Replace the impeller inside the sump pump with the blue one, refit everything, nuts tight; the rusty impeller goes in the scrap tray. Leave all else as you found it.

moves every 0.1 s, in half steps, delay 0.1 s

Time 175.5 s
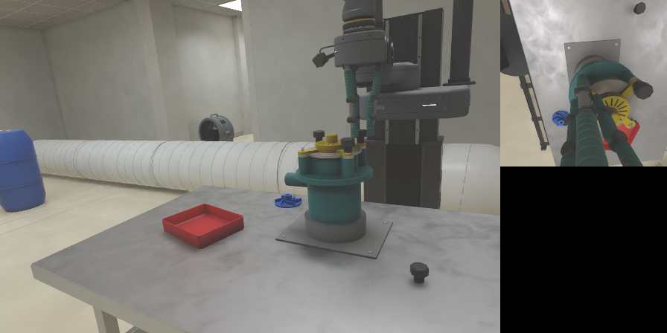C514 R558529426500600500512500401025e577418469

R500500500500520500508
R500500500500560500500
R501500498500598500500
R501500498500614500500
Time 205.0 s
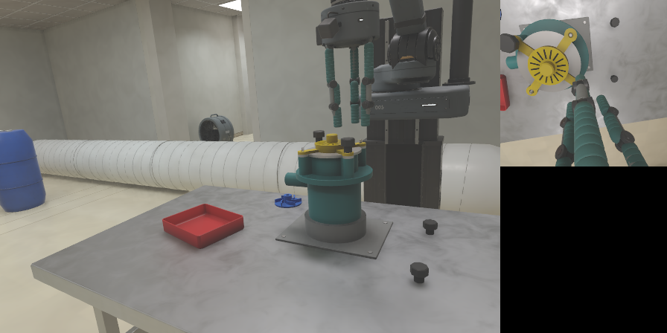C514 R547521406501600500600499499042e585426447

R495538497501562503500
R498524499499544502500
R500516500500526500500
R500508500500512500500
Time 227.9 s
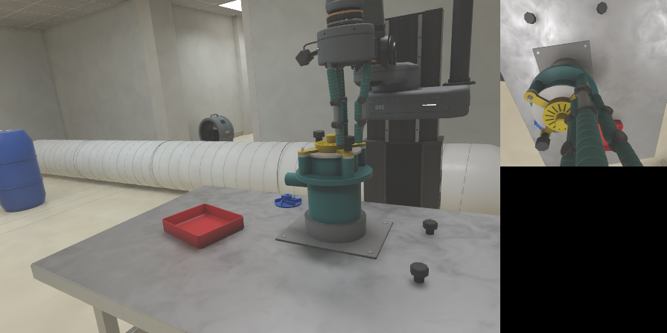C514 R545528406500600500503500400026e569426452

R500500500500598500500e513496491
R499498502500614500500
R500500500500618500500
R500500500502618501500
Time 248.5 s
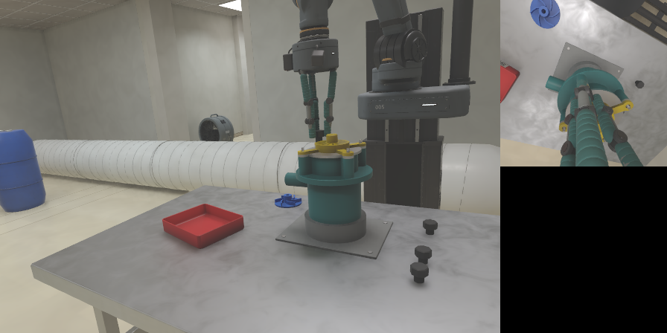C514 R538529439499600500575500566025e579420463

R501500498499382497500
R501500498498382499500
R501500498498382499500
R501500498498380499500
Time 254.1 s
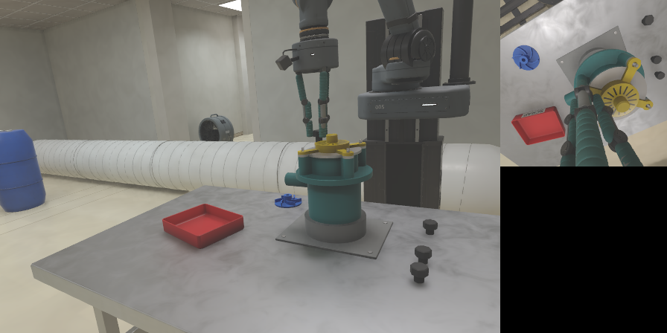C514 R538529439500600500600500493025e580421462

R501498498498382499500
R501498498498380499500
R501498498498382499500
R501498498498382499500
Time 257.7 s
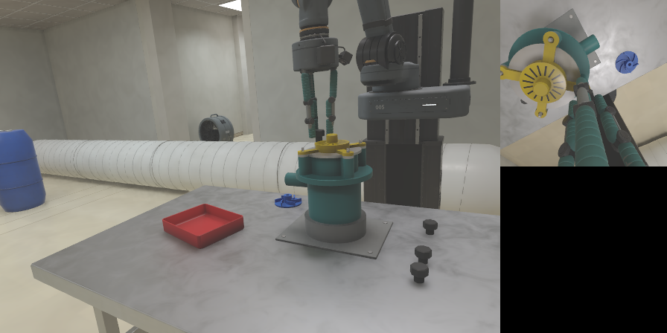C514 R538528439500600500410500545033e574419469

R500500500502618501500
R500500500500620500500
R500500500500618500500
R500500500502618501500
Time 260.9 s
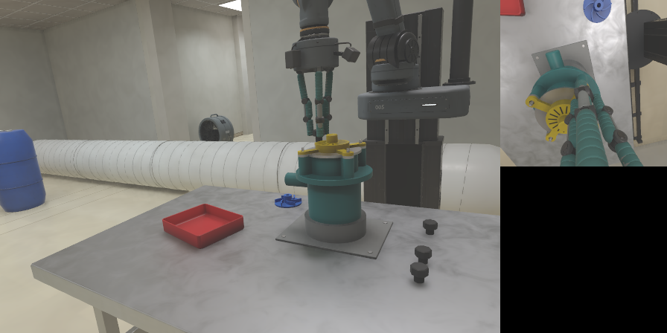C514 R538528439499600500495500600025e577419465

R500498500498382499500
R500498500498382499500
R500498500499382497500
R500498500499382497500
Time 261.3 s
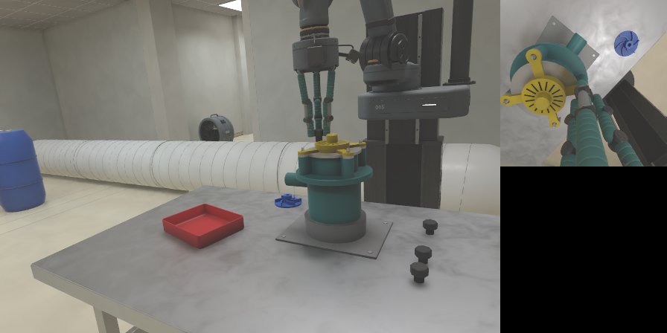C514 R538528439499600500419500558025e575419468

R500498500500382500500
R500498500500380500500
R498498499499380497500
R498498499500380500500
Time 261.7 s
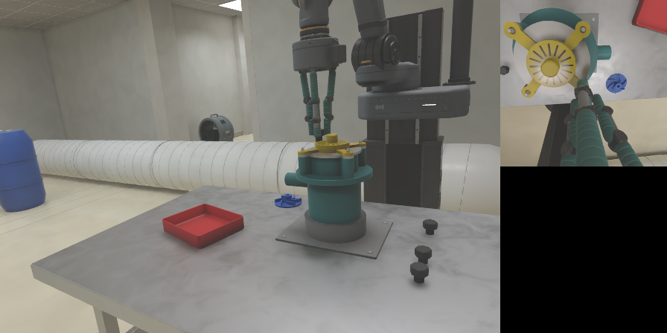C514 R538528439500600500404500472025e573418471

R499498497500382500500
R499498497498384499500e492500507
R499498497498400499500
R499498497500420500500
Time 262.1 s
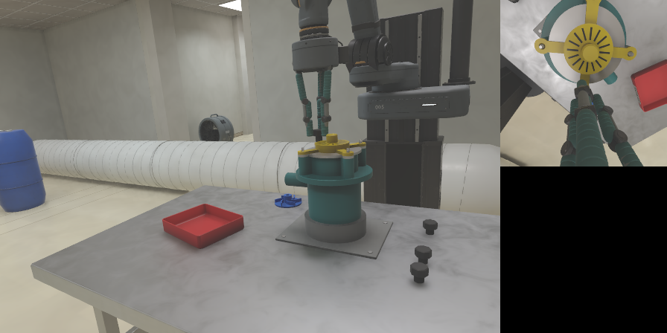C514 R538528440500600500459500409025e570418473

R499498497500454500500
hold
R499498497500498500500
hold
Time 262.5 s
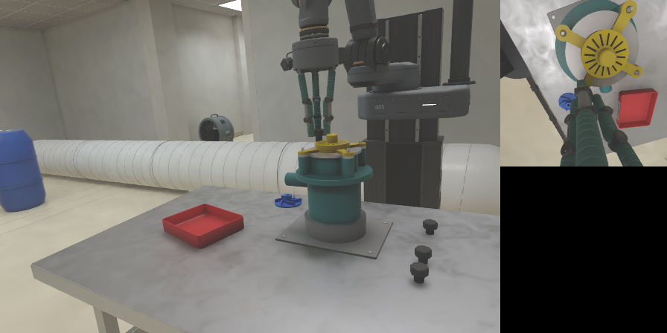C514 R538528439500600500487500401025e569418474

hold
R501498498500508500510
R501498498500522500508
R501500498500560500500
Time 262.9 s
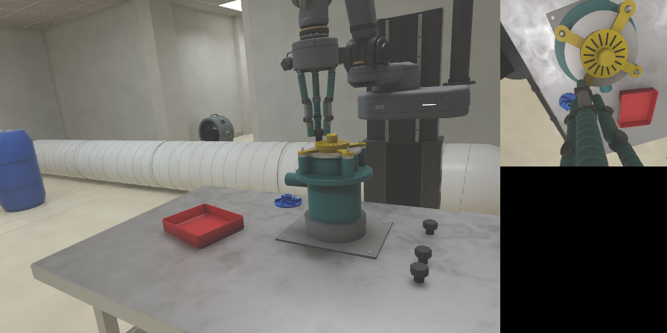C514 R538528439500600500483500401029e570418474

R500502500500598500500
R499500502500616500500
R500500500500620500500
R500500500502618501500
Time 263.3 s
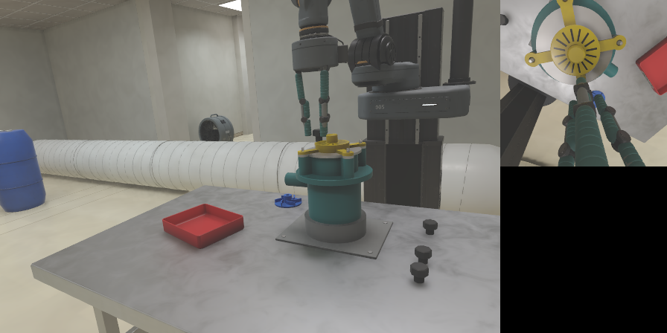C514 R538528439500600500422500438033e571418472

R500500500502618501500
R500500500500618500500
R502500501500618500500
R502500501502618501500
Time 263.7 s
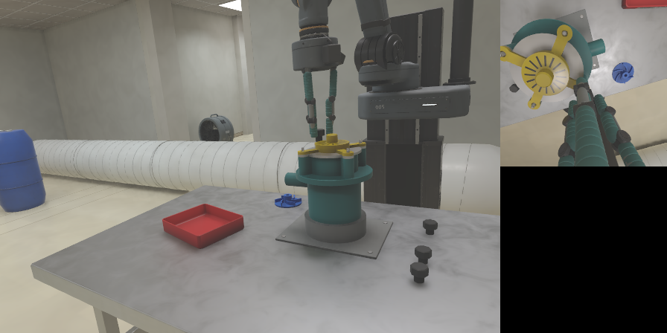C514 R538528439500600500402500522033e573418470

R500500500502618501500
R500500500500618500500
R500500500500618500500
R500500500502620501500
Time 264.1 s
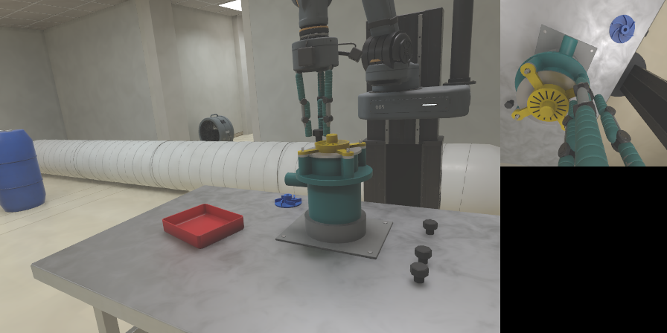C514 R538528439500600500457500590033e576419467

R500500500502618501500
R500500500502618501500
R500500500500618500500
R500500500500618500500
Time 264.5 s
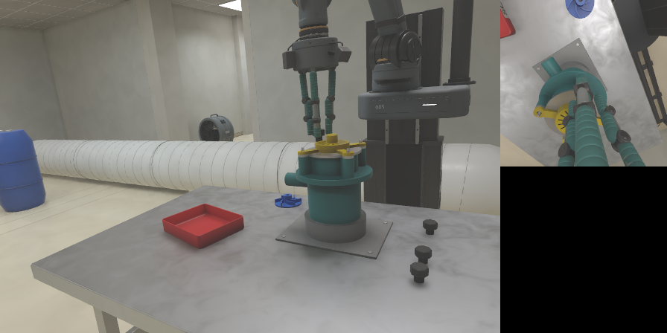C514 R538528439500600500544500590033e578420465

R500500500502618501500
R500500500502618501500
R500500500502618501500
R500500500502618501500
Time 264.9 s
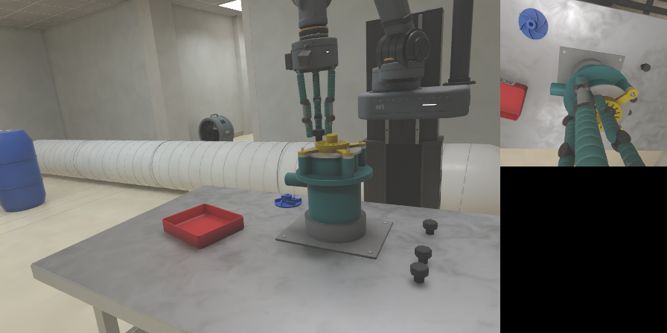C514 R538528439500600500598500522033e579420463

R500500500502616501500
R501500498502604501500
R501500498502584501500
R500500500500548500500
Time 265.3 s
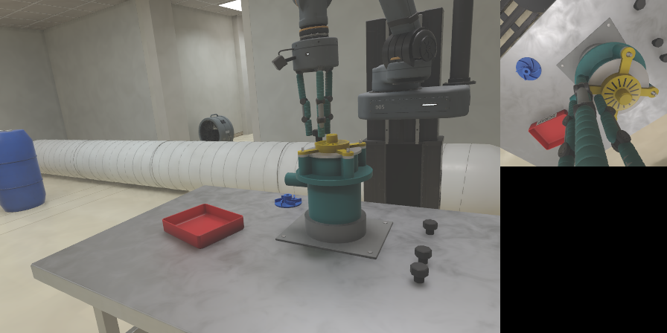C514 R538528439500600500583500444033e581421462

R499500502500516500500
hold
hold
R501500498500492500483
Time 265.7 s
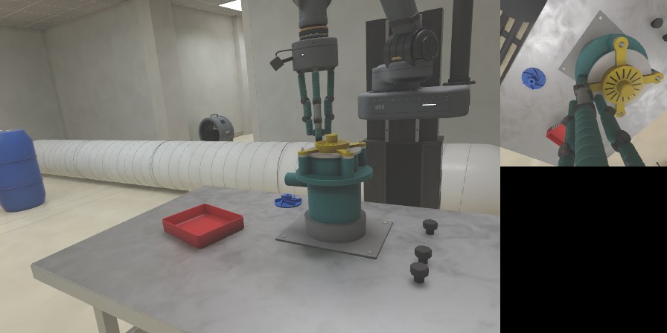C514 R538528439500600500574500433033e581422462

R501500498500480500500
R500500500500442500500
R499500502500402500500
R502500501498384499500
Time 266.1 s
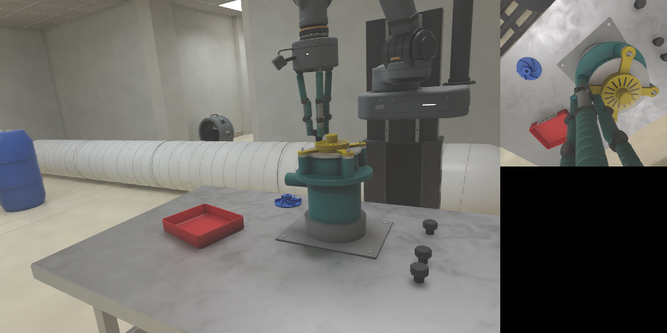C514 R538528439500600500591500460026e581421462

R500500500498382499500
R500500500500382500500
R500500500500380500500
R500500500498380499500
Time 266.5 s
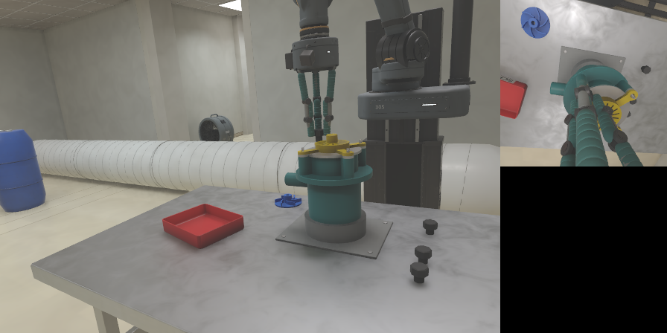C514 R538528439500600500589500546025e580420463

R500500500498382499500
R501500498498382499500
R501500498498382499500
R501500498499382497500
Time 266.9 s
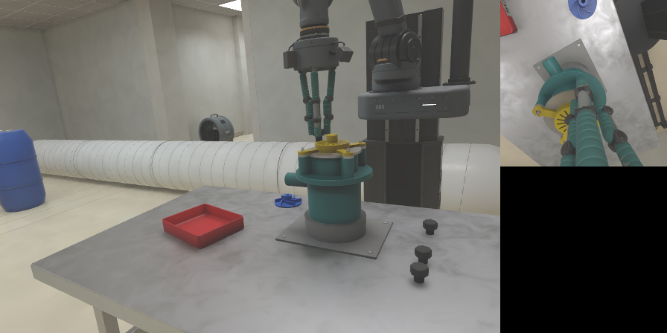C514 R538528439499600500519500598025e578419465

R501500498499382497500
R501500498498382499500
R501500498499382497500
R501500498499382497500
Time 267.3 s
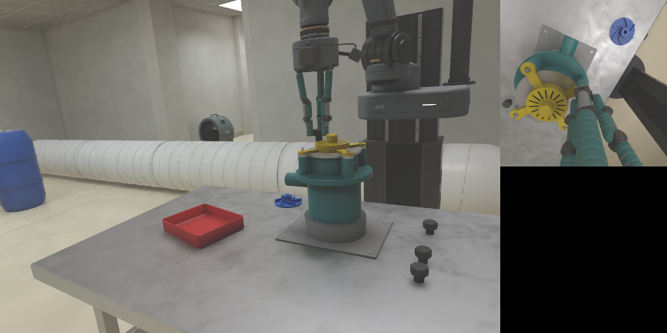C514 R538528440499600500435500576025e576419467

R501500498498380499500
R501500498500380500500
R501500498501382498500
R501500498499382497500
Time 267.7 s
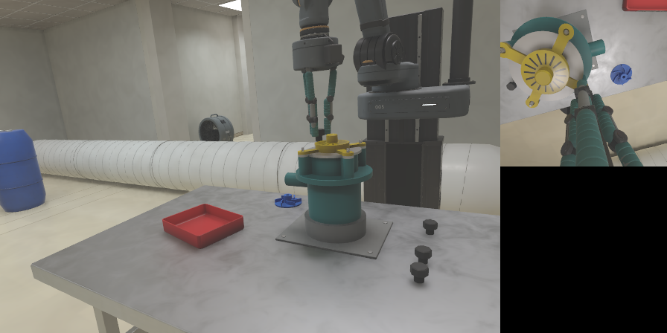C514 R538528440499600500400499497025e574418470

R501500498499382497500
R501500498501382498500e492500507
R500498500500384500500
R500496500498400499500
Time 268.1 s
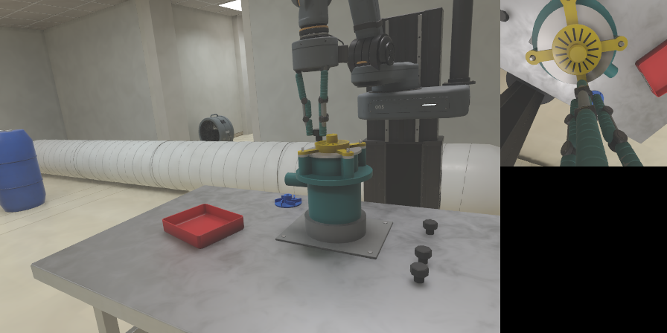C514 R538528439500600500440500420025e571418472

R500496500498422499500
R500498500500456500500
R500500500500486500500
hold
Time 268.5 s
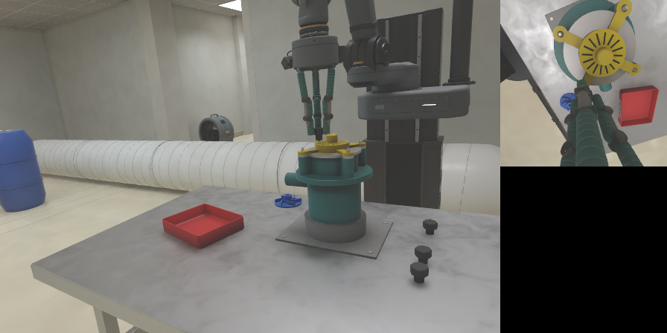C514 R538527439500600500484500401025e570418474

hold
R500488500500510500500
R504470497500524500500
R513448487500540500500
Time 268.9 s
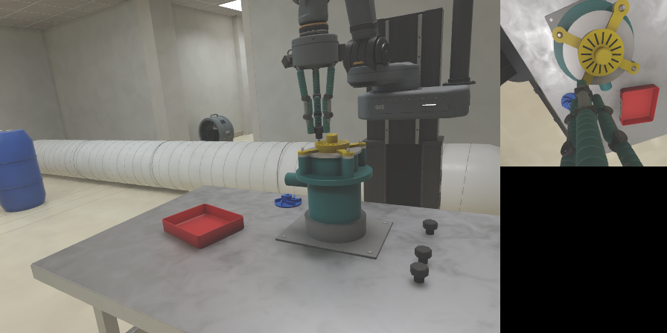C514 R538526439500600500478500402025e570418475

R528436471500556500500
R550444449503568499500
R571464430503572499500
R581492418502574501500
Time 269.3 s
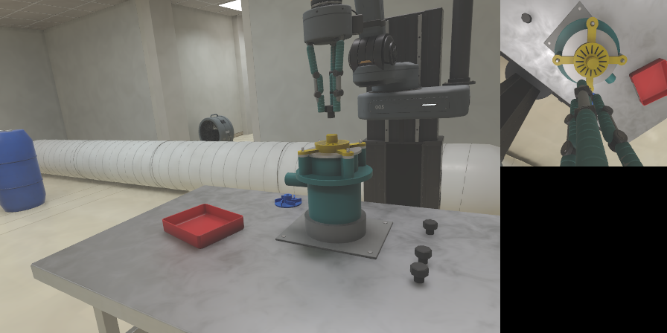C514 R546513431500600500439500421025e578417475

R584518417500574500500
R582542420500574500500
R575562426499574502500
R566580435497574501500
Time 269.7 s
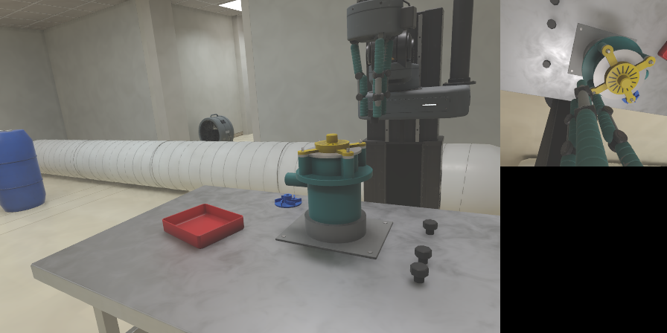C514 R564519414500600501406500466025e587418462

R557592444497574501500
R546602453497574501500
R537610461497574501500
R529616470497576501500
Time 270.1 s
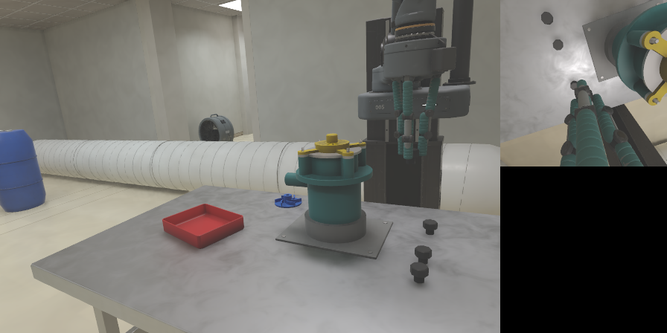C514 R576540402500600501402499520025e591424444

R522620478497576501500
R514618485497574501500
R509614491497574501500
R504592496496568503500
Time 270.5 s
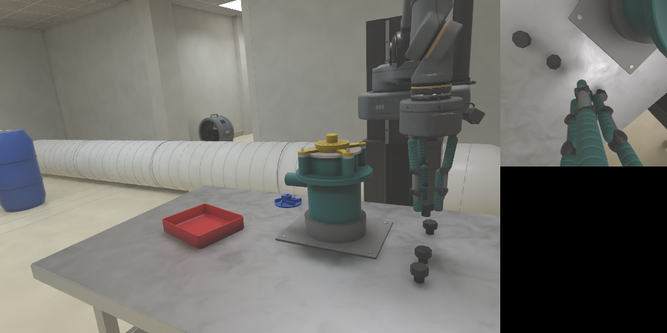C514 R581566397501600501428499570025e590438425

R501566498496560503500
R500542500497544501500
R497526501500526500500
R497512501500512500500
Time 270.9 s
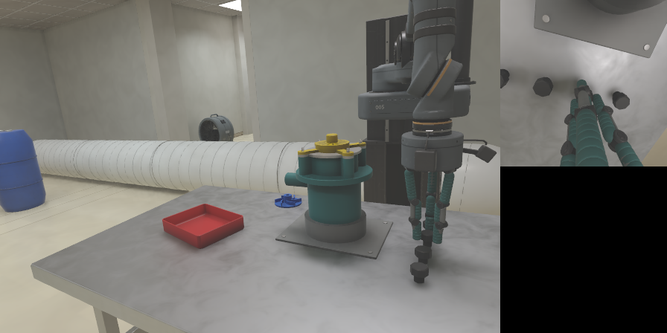C514 R581579397500600500461500592025e589450417

hold
hold
R500500500500500500500
hold
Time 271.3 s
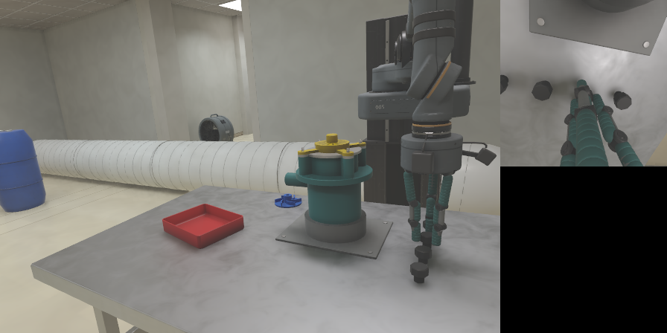C514 R581579397500600500464500593025e589451417

R500500500
hold
R500502500500500500517
R500502500500498500500
R500502500500496500500
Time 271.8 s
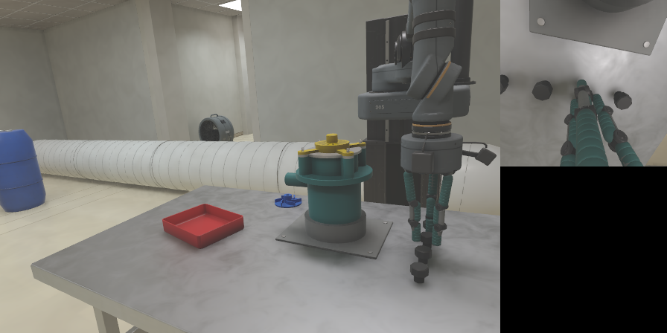C514 R581579397500600500464500593027e589451417

hold
hold
hold
hold
R500496500
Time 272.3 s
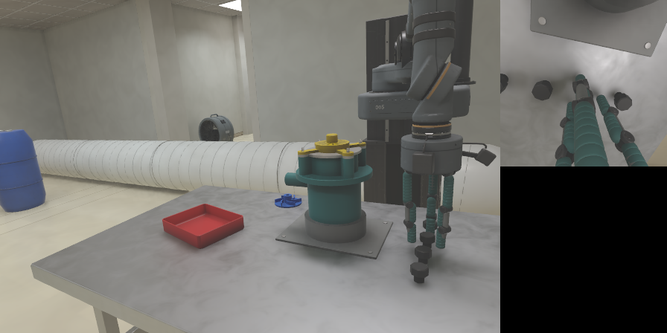C514 R581580397500600500462500593042e589451417

R500490500500502500500
R500480500
R500470500
R497442501
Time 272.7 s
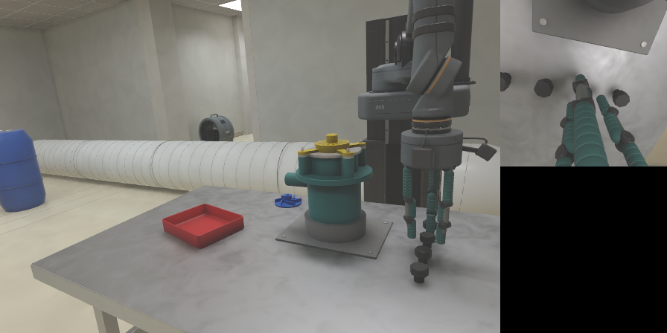C514 R581577397500600499463500593042e589449418

R496410503
R492390507
R484380510
R473380518503500499500
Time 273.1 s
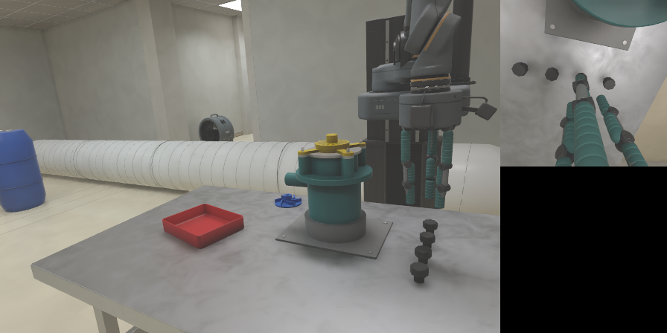C514 R580556398499600499463501593042e592436428

R464384522
R454392531
R441398538
R428410547
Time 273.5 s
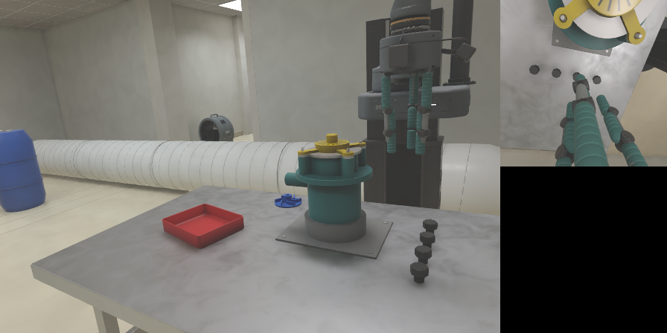C514 R571531403500600499463501593042e593424445

R415428554
R405456560
R402484563
R415516554
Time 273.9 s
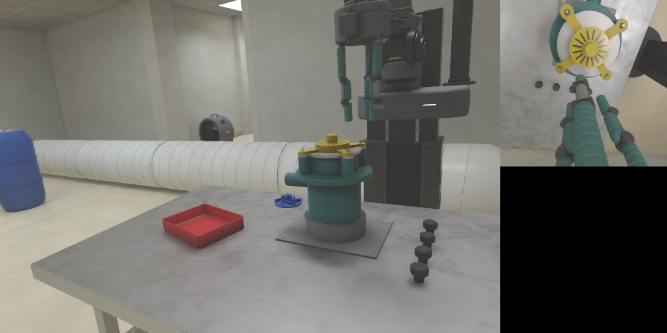C514 R553518415500600499463500593042e587419457

R440542539
R470548521
R489536508
R499522502
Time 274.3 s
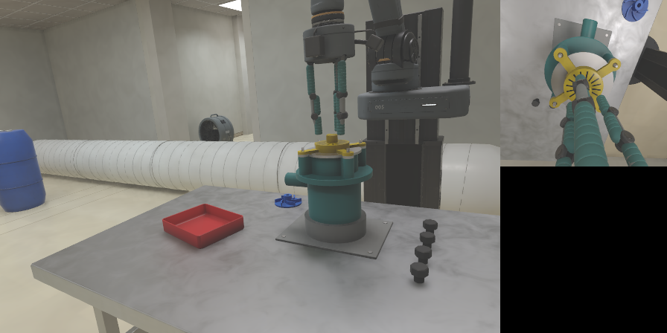C514 R542526422500600500463500593042e577421458

R500516500
hold
hold
hold
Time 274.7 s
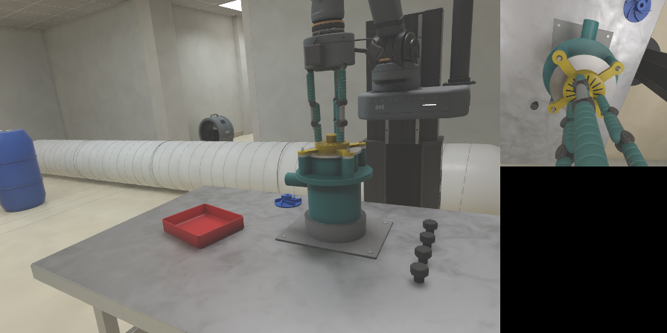C514 R541529422500600500463500593042e576422457

R502500501500500500472
hold
hold
hold
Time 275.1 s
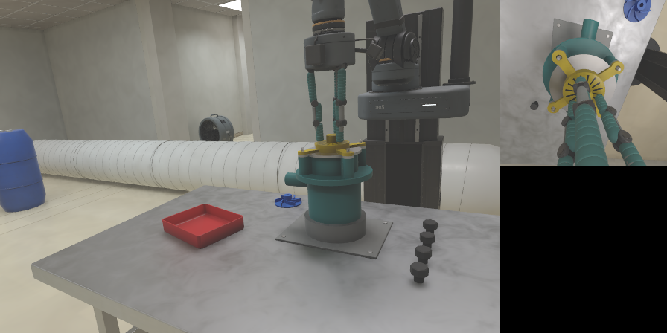C514 R542529423500600500463500593033e576422457

hold
hold
hold
hold
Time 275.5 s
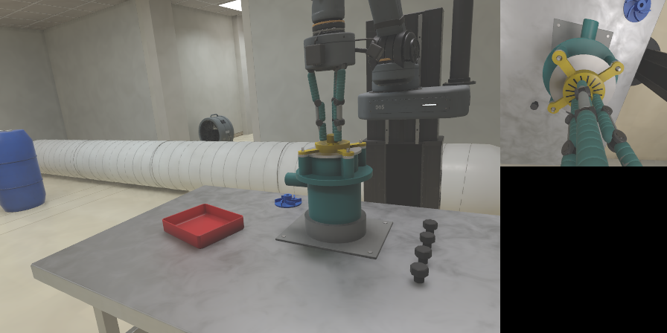C514 R542529423500600500463500593023e576422457

hold
R500494500
R500488500
R500478500
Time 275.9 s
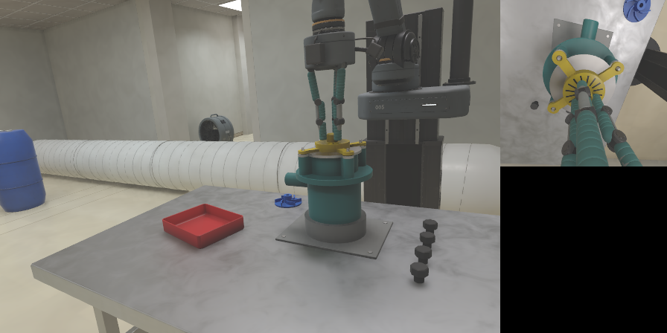C514 R542528423500600500463500593022e576422457

R499470497
R494454481
R486440460
R477440435
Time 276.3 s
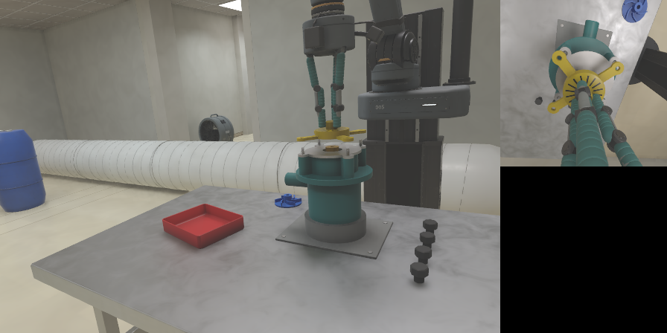C514 R541519420500600500463500593022e578421459

R469452413
R467470401
R464490397
R466516403
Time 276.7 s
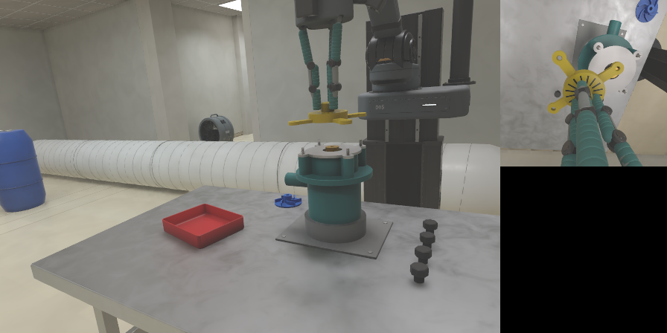C514 R535510401500600501463499593022e572427449

R470540412
R475564425
R478582440
R482598455
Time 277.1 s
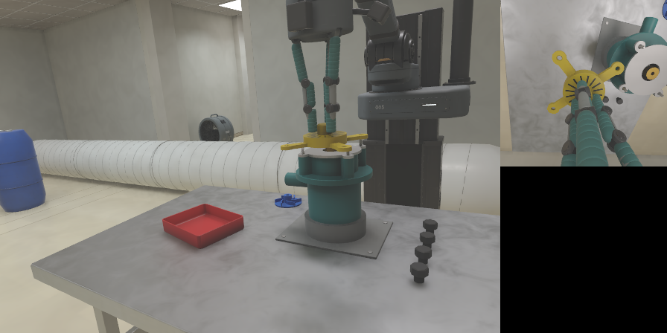C514 R529520384500600501463499593022e563443433

R487606469
R492604480
R496600489
R497588496
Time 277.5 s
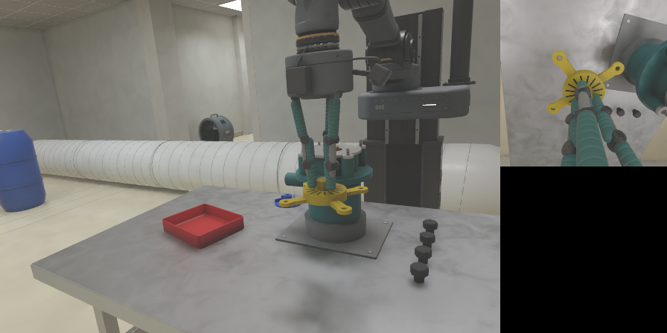C514 R527542378500600501463499593022e559456425

R498576499
R500570500
R500568500
R500568500
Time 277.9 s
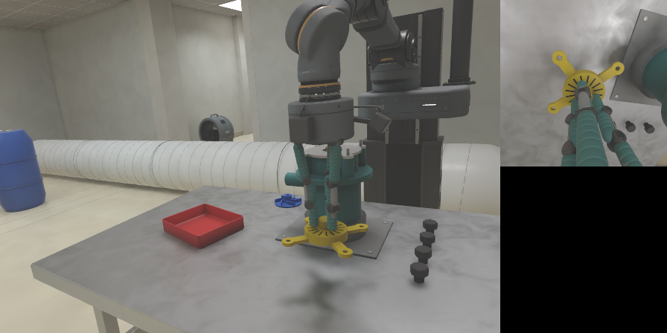C514 R527559377500600501463499593022e558463423

R500566500
R500560500
R500554500
R500540500
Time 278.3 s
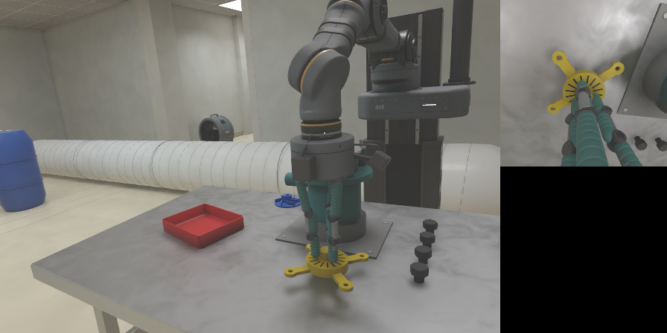C514 R527573377500600501463499593022e556471421

R500524500
R500512500
hold
hold
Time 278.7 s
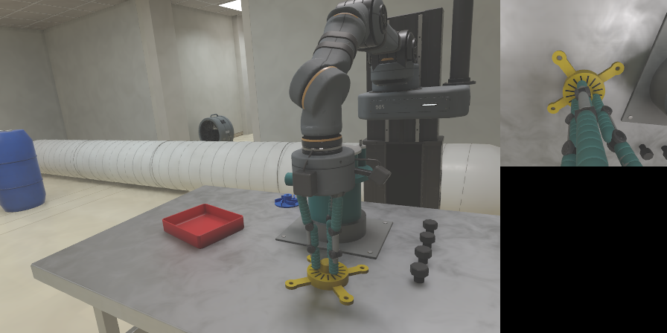C514 R527577377500600500463500593022e556475420

R500500500
hold
hold
hold
R500502500500498500540
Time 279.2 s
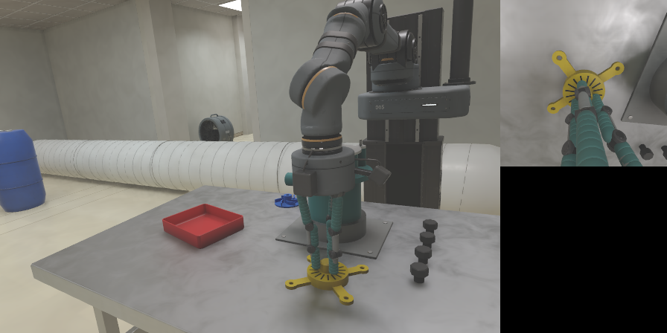C514 R527577377500600500463500593022e556475420

R500504500500498500540
R500504500500498500540
R500500500500498500540
R500500500500500500540
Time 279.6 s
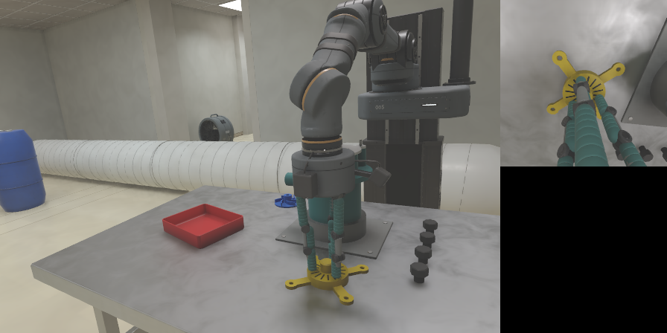C514 R527578377500600500462500592041e556476420

R500498500500500500540
R500488500500502500540
R500476500500504500540
R500460500500502500540
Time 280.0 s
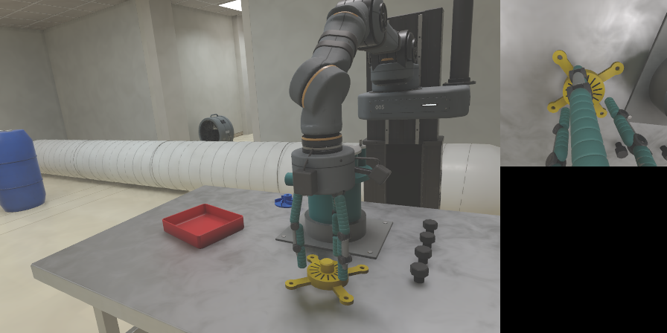C514 R527576377500600500463500593076e556475420

R500446500500500500540
R500440500500500500538
R500438500
R502438501
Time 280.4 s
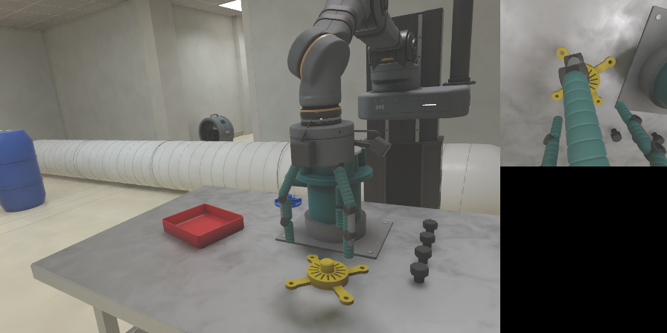C514 R527565377499600500463500593112e557467422

R502440501
R500440500
R499436502
R501424507
